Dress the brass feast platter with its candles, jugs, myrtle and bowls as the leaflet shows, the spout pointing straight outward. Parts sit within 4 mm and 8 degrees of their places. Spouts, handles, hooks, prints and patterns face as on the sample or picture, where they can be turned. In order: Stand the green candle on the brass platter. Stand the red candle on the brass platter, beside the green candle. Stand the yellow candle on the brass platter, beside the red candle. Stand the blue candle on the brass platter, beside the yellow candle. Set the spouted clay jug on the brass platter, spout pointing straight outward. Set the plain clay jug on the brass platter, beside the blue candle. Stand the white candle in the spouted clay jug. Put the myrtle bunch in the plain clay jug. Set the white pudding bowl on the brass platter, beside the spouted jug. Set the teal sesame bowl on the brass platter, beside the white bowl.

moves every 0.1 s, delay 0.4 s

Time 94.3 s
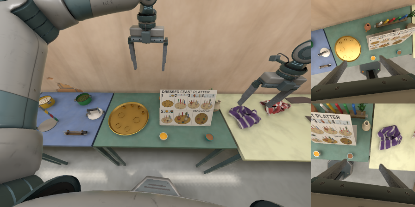C548 R626599340499600500599501490128e661543264 L492567372500600500599500490128e414512340

B516501566
R499498497 B514501560
B512501551
B509501539
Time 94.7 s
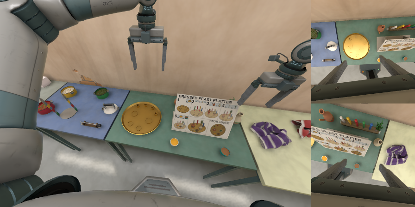C548 R626600340500600499600500490128e662543263 L492567372500600500599500490128e414512339

B505500523
hold
hold
hold
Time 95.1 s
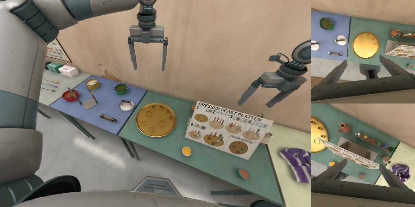C548 R626599339500600499599500490128e662543262 L493567372500600500599500490128e414511339

hold
hold
hold
hold
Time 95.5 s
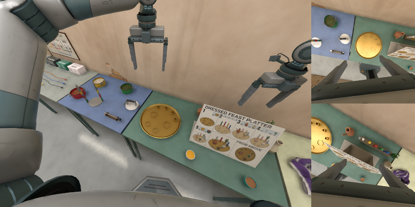C548 R626599339500600500599500490128e662543262 L493567371500600500599500490128e415511339

hold
hold
hold
hold
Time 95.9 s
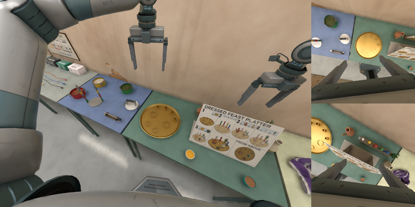C548 R626599339500600500599500490128e662543263 L492567372500600500599500490128e414512339

hold
R503503500500499500460 L495499493
R509509502500498500460 L491499484
R519520504500495500460 L484498469
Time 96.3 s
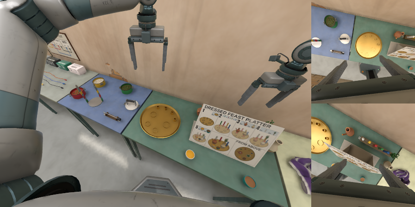C548 R626599339500600500599500490128e662543263 L493567372500600500599500490128e414512339

R527530507500493499460 L477498457
R534538509500491499465 L471498447e464496485
R537542511501491500500 L469499443e461495482
R539545512501491500500 L469499442
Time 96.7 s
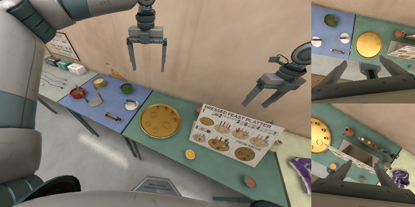C548 R628602340499600499600500492087e662544262 L491567369500600500599500490128e413511339

R539546512501490499500 L471499446
R539546512501490499500 L478499457
R539545512501490499500 L484499470
R537544511501491499500 L491499484
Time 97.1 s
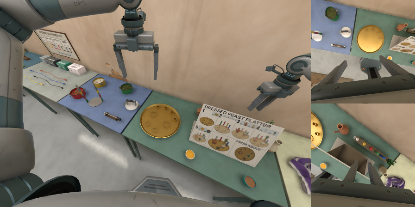C548 R641616344499600499600501502038e663548262 L482567351500600501599500490128e400510334

R532542510501492499500e494512515
R522533506501494499500 L498500497
R512523503
R503512501
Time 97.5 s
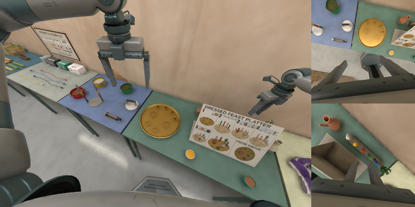C548 R655632348499600499599501514038e662553264 L474567337500600501599500490128e391509329

R500504500
hold
hold
hold
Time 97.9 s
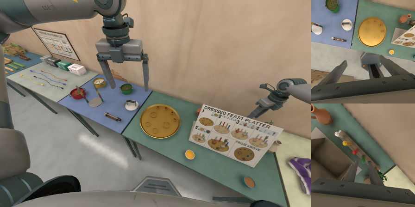C548 R662645350500600499598501521038e660558267 L474568336500600500599500490128e389510328

L499499499
R498498499
R497497498 L498498498
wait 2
R499498499 L498499498
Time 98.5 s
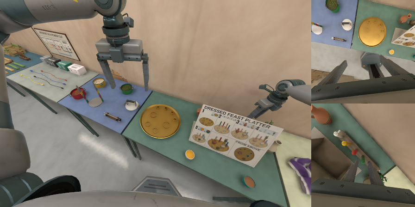C548 R663646351500600500598500521038e660558267 L474568336500600500599500490128e390510328

hold
hold
R499506499
R499514499
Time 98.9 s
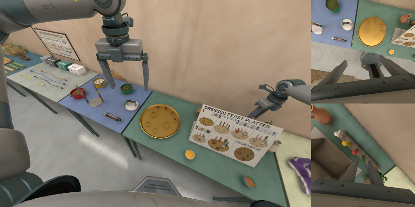C548 R662646351500600500598500521038e661558267 L474568336500600500599500490128e390510328

R499526500
R499533500
R500531500
R500524499
R499513500
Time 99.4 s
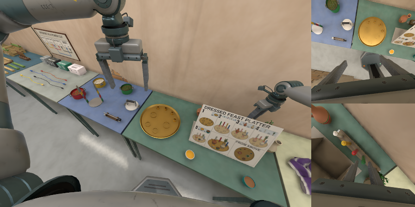C548 R662649351500600500598500521038e660559268 L474568336500600500599500490128e390510328

hold
hold
R499499499500500500462
hold
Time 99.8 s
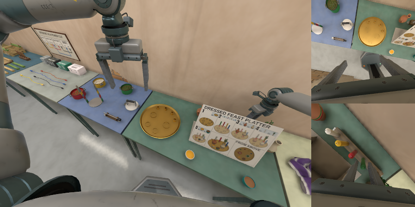C548 R663660351500600500598500521038e659564270 L474568336500600500599500490128e389510328

hold
hold
hold
hold
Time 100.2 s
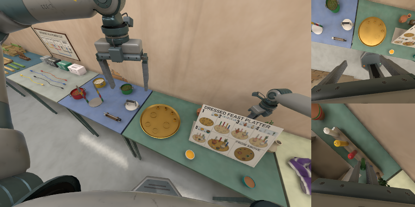C548 R663661351500600500598500521018e659564270 L474568336500600500599500490128e389510328

R499491499
R499483499
R499471499
R497464498
R491465497498500500500
R481471496496500499500e499488506
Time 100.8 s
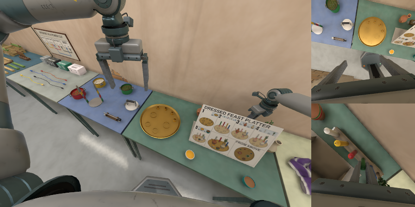C548 R663660351500600500598500521018e659564270 L474568336500600500599500490128e389510328

R465477495492500498500e494490517
R451480495489500498500e490493525
R441482497489499498500e486497533
R437485501490499498500e484497534
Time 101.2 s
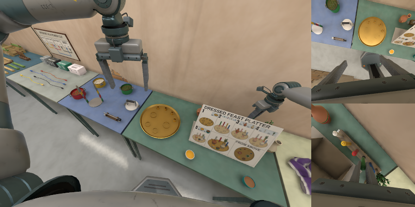C548 R661648351500600499598500521018e660560268 L474568336500600500599500490128e389510328

R436485508493499499500
R437486514
R439486521499500500500
R440487527502500500500
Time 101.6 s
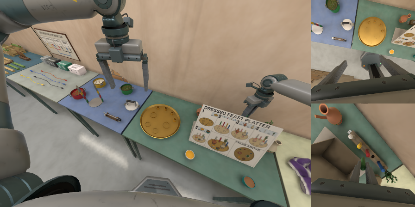C548 R644642349503599487598500521018e658558274 L474568336500600500599500490128e389510328

R441489531504500501500e475498536
R442491533506500502500
R443492535507500502500
R443493535508500502500
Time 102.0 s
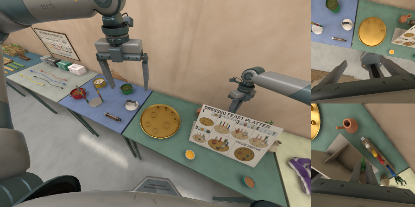C548 R622637355504598483598500522018e651557287 L474568336500600500599500490128e390510328

R442495534507500502500
R441498532506500502500e465502535
R440501528505500501500
R439503525504500501500
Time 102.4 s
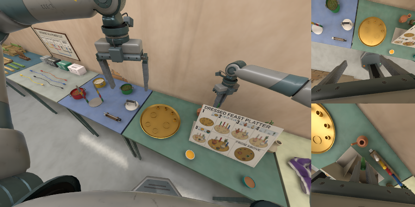C548 R602634368502599489598500522018e643556299 L474568336500600500599500490128e390510328

R438506521
R438508518
R437510516501500500500e451508530
R437511514e448508529
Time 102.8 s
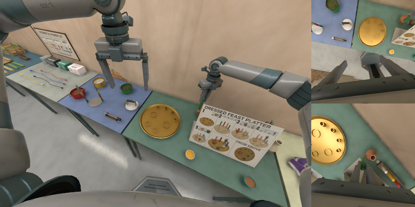C548 R581634379501600496598500522018e631557311 L474567336500600500599500490128e390509327

R437512513e446508527
R437513513500500500500e442510525
R437512514e440510522
R438512515e439510518
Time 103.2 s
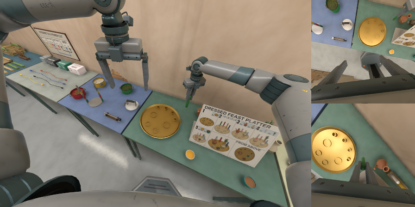C548 R559637386500600497598500522018e616560322 L474568336500600500599500490128e390509327

R438512515502501500500
R439513516
R442514516503500501500
R447516515
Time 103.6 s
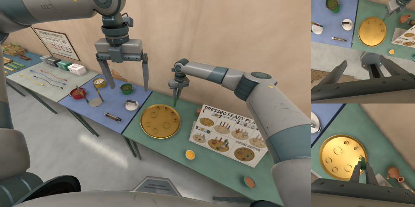C548 R536643391501600497598500522018e596563331 L474568336500600500599500490128e390509327

R461516510
R476513506502500500500
R491508502
R498503500
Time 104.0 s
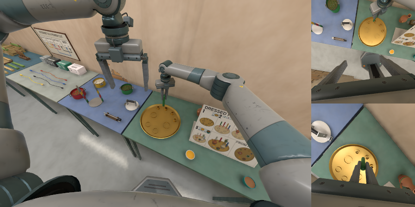C548 R515648397501600498598500521018e574567335 L474568335500600500599500490128e390509327

R501500499
hold
hold
hold
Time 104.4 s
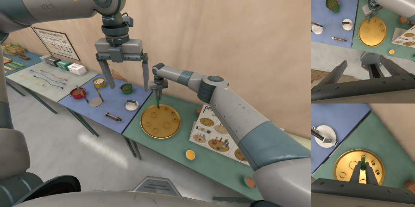C548 R506652400501600500598499521018e561570335 L474568335500600500599500490128e391509327

hold
R502499498
R503499498
hold
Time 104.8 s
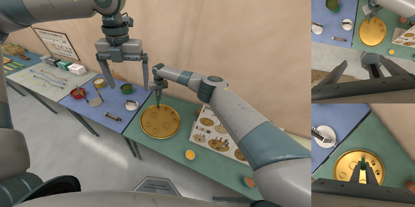C548 R506653400500600500598500521018e560570335 L474568335500600500599500490128e390509327

hold
hold
R501504498
R502510498
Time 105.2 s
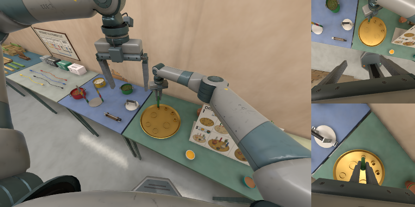C548 R506653400500600500598500521018e561570335 L474568335500600500599500490128e390509327

R502517498
R502520499
R501520498e489509498
R501517498e489508498
R501511498
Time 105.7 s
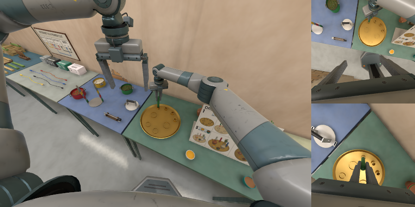C548 R507654400500600500598500521018e561571335 L474568335500600500599500490128e390509327

hold
hold
hold
R502503498
